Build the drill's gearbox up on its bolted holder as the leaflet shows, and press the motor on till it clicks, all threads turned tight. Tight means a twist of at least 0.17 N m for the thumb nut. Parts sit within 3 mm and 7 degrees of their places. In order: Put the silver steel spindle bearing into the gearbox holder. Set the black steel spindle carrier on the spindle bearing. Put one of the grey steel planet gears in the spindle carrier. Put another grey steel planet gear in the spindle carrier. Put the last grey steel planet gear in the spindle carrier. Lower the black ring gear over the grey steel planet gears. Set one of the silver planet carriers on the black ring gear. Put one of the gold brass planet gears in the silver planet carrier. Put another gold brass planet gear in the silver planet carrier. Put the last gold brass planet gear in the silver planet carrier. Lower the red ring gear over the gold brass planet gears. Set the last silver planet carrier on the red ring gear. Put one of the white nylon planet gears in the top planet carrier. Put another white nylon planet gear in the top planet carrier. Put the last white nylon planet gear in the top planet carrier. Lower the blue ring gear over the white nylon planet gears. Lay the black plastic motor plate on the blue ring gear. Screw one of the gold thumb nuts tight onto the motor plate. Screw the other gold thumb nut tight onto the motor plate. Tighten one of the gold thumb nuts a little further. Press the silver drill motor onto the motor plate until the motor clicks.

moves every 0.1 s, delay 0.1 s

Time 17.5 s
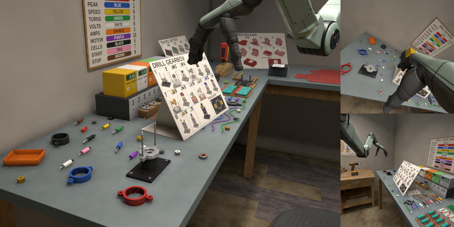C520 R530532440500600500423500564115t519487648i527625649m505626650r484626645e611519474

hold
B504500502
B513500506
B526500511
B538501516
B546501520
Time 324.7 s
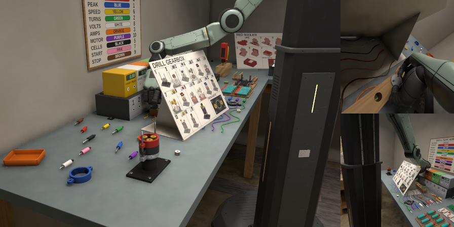C520 R488602555500600500483500401020t522528629i523582630m508553586r486549577e567512582

Rt500503499m500500496r500501497
R500498500t500504498i501493498r500501497
R500497500t500505498i501492498m500500497r500501497
R500496500
R500495500t500507498i502491497m500501497r500501497
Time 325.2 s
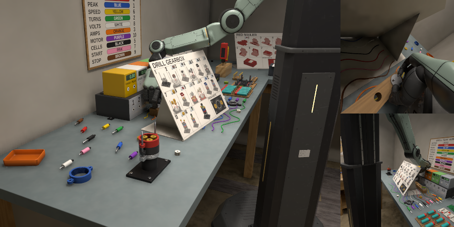C520 R488601555500600500483500401020t522528629i523582631m508553581r486550573e568512582

hold
Rt500508497i502490496m500501497r500501497
hold
Rt500509496m500500497r500501498
R500498500
R501493500
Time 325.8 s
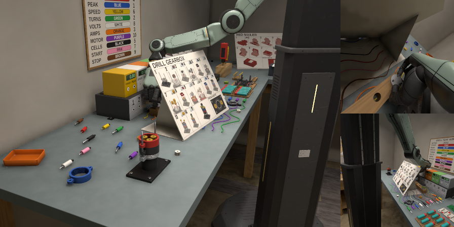C520 R488601555500600500483500401020t522528630i523581631m508554578r486551569e568513582

R501486500
R501480500
R500474500
R500466500
R500459500
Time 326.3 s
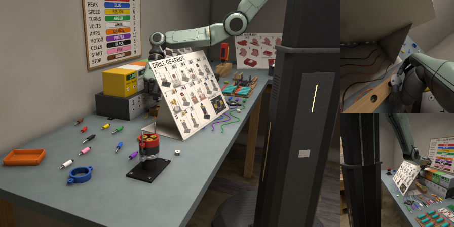C520 R488592555500600500483500401020t522528630i523581631m508554576r486552568e572516582

R500455500
R500455500
R501460501499501499500
R502466504499502499500
R507476511500506499500
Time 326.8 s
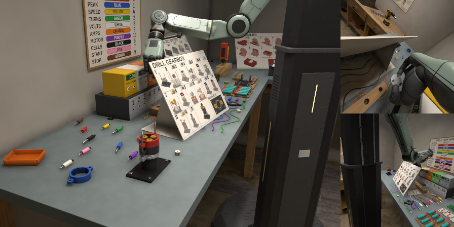C520 R488568556499600500482500402020t522528630i523581631m508554576r486552568e574517582

R511483519500510499500
R516486526500514499500
R519487530500516500500
R520488531500517500500
R520489531500517499500
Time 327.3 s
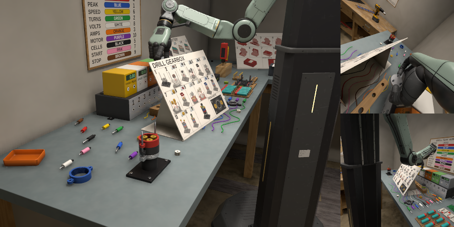C520 R495558567499600500462500408020t522528630i523581631m508554576r486552568e584523585

R520490531500518499500
R519490531500518499500
R519490531500517499500
R520491532501517500500
R520491532501517500500
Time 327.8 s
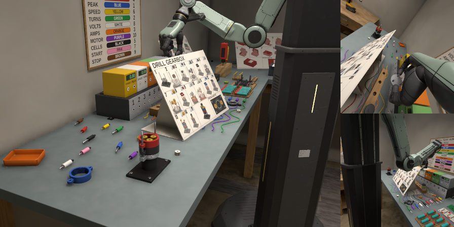C520 R507551586500600499430499428020t522528630i523581631m508554576r486552568e601529589

R519491531500517499500
R519491531500517499500
R519491531501517499500
R519491531501518499500
R520492531501518499500
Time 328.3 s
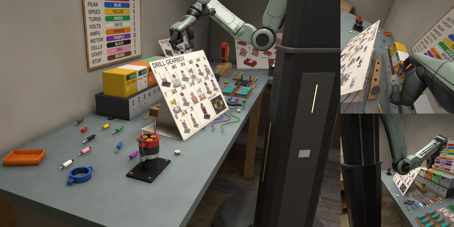C520 R516546602499600499412499452020t522528630i523581631m508554576r486552568e609531589

R520492532501517499500
R519492532500517500500
R519491531500517500500
R519491532501517499500
R519492532501518499500
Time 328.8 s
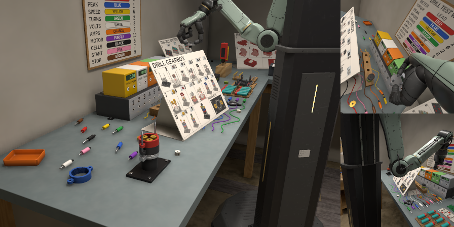C520 R527541620499600499401499485020t522528630i523581631m508554576r486552568e615533589

R519492531501518499500
R519492531501517499500
R519492532501517499500
R518493530501516499500
R516493527500514500500
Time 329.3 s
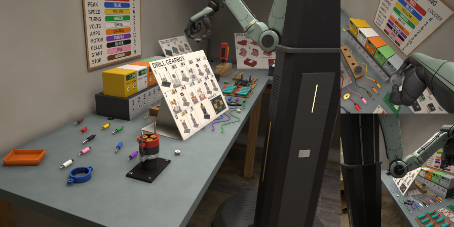C520 R538537637500600499402500519020t522528630i523581631m508554576r486552568e618533591

R512495521500511500500
R508497514501508499500
R504498507501504499500
hold
hold
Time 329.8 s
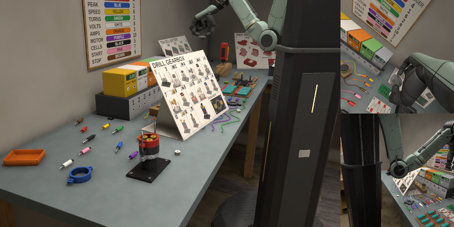C520 R544535647500600499407500537020t522528630i523581631m508554576r486552568e618533593

hold
hold
B497500502
B491500506
B484500512
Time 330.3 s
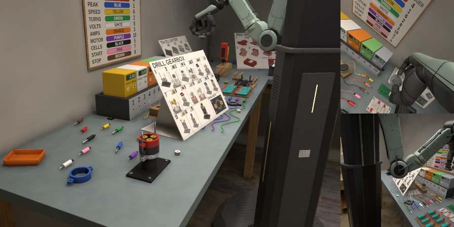C520 R544535647500600500407500537020t522528630i523581631m508554576r486552568e618533592

B478500517
B472499521
R500499498 B466499525
B460499527
B455499531
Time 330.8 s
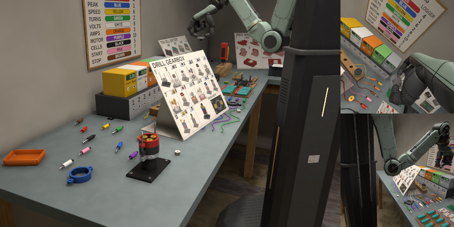C520 R540535628500600500405500530020t522528630i523581631m508554576r486552568e618533578

R500499498 B451498534
B448498537
B444498538
B441498539
B439498541
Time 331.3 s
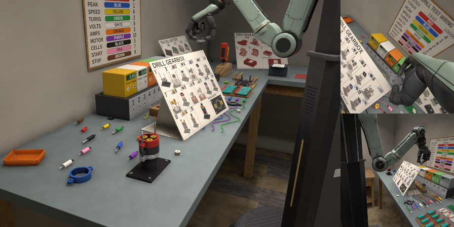C520 R536535586500600500401500517020t522528630i523581631m508554576r486552568e620533548

B438497543
B437497544
B437497542
B437497541
B439497540
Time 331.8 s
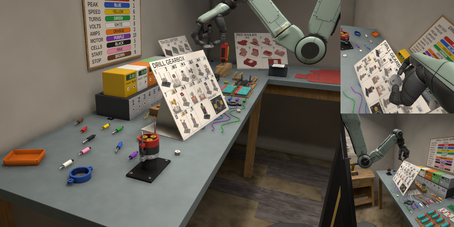C520 R540535530500600500400500499020t522528630i523581631m508554576r486552568e631533505

B441498539
B443498538
B446498537
B450498534
B455498530
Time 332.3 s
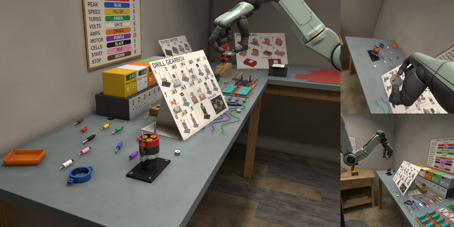C520 R550535489500600500401500485020t522528630i523581631m508554576r486552568e642533480

B460498527
B465499522
B470499518
B477499516
R500500502 B483499512
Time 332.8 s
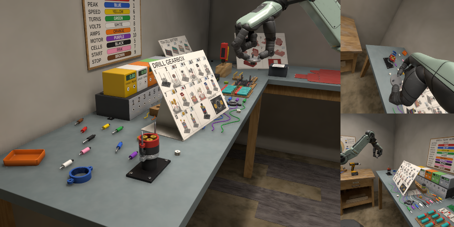C520 R562535458500600500403500474020t522528630i523581631m508554576r486552568e655533457

B489499507
hold
B503499506
B512500514
B521500525
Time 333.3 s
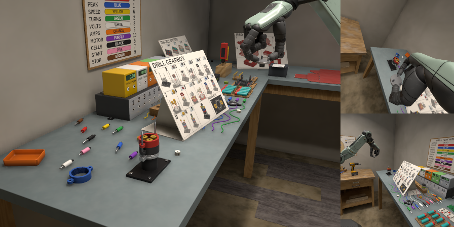C520 R565534454500600500404500473020t522528630i523581631m508554576r486552568e656533455

R498501500 B529500534
B536501544
B543502552
R499500500 B549503557
B553503560
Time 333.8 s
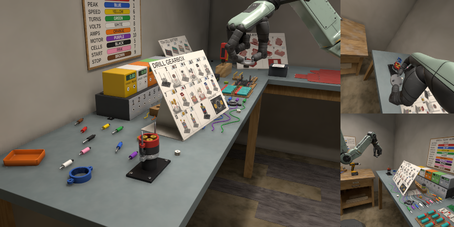C520 R551535449500600500408500461020t522528630i523581631m508554576r486552568e642533463

B557504562
B559504565
B560504565
B559504564
B557504561
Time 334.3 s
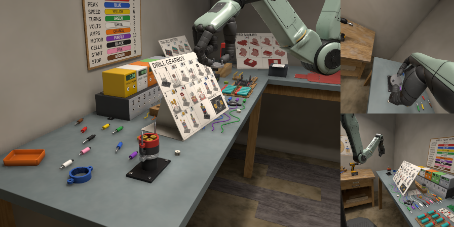C520 R527535437500600500420500440020t522528630i523581631m508554576r486552568e613533471

B554504557
B549503551
B543503544
B537502538
B530502529
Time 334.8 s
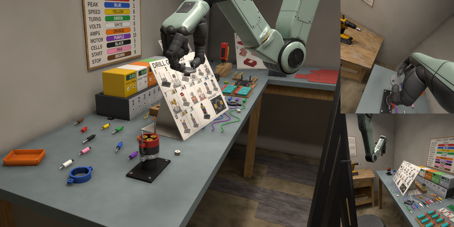C520 R509535420501600500435500424020t522528630i523581631m508554576r486552568e586533473

B521501521
B512501511
R502499501
hold
hold
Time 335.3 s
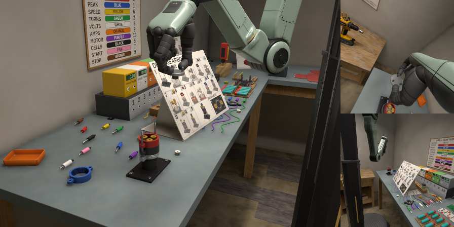C520 R503535415501600500440500420020t522528630i523581631m508554576r486552568e576533472

hold
R498500500
hold
hold
hold
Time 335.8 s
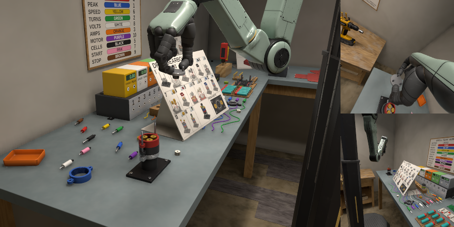C520 R504535415500600500440500420020t522528630i523581631m508554576r486552568e576533472

R499504503500503500500t501508497r500500499 B500500500
R496509505500507500500
R494513508500510500500
R493516510500513500500
R493519512500515500500
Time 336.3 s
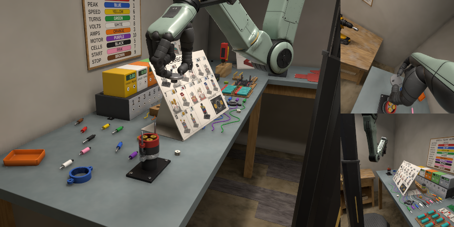C520 R502538417501600500433500426020t522528630i523581631m508554576r486552567e579533474

R492520512500516501500
R492521512500517501500
R492521512500516501500
R491521513501516501500
R491520513501517500500
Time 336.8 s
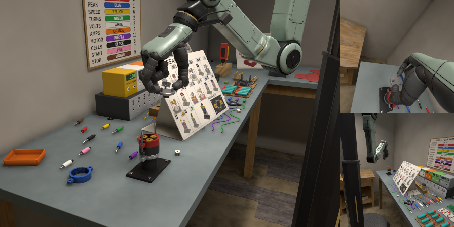C520 R497551424501600500412500452020t522528630i523581631m508554576r486552567e589534478

R492521512500517500500
R491521512500516501500
R492521513501516501500
R492520513501516501500
R491520512500516501500
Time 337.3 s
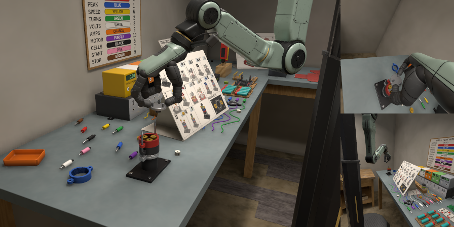C520 R493562430501600500402501479020t522528630i523581631m508554576r486552567e592535480

R491520511500516500500
R493519511500515500500
R493516510500513501500
R495512508501510501500
R497508505501507500500
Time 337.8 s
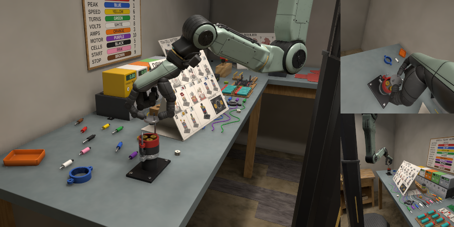C520 R488572437500600499400501508020t522528630i523581631m508554576r486552567e592535480

R498504502500504500500
hold
hold
hold
R500507500
R500514499501500500500
